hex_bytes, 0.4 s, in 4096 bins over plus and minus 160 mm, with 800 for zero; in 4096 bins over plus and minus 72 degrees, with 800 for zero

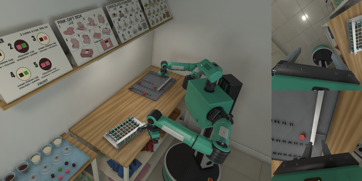R 317 1224 1847, 0 100 -1, 97 0 -23, 33. L 124 1009 844, 0 100 0, -25 0 97, 110. Base. Camera 1329, 1 59 81, 100 -2 0

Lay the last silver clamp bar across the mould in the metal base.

BC78B081C7FD8079A3B43800800800800800800000800800800
